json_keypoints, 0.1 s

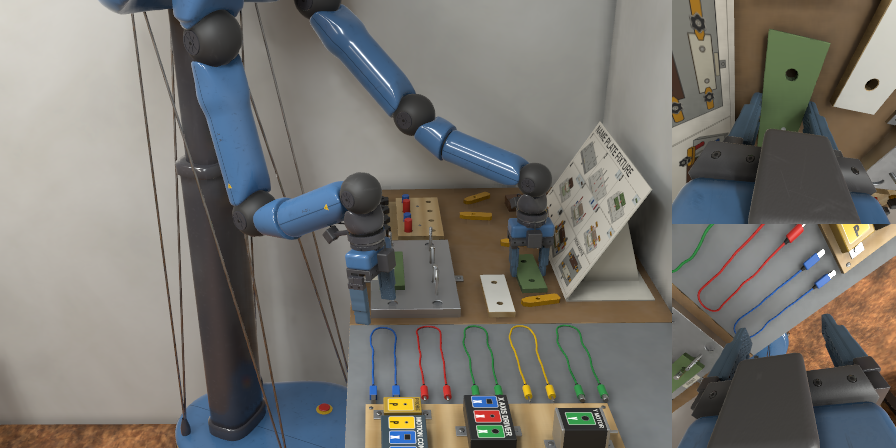R 475 -330 139, 13 -4 -99, -4 -100 4, 94. L 645 136 16, 0 0 -100, -89 -46 0, 55. Base. Camera 1046 -1546 964, -42 79 -44, 89 46 -3
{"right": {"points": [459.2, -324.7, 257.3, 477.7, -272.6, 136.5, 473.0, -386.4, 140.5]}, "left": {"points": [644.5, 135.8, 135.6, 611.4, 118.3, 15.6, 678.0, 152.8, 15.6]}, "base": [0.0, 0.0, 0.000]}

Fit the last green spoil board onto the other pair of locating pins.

{"left": {"points": [642.7, 134.2, 143.2, 614.9, 119.5, 23.2, 670.9, 148.4, 23.2]}}
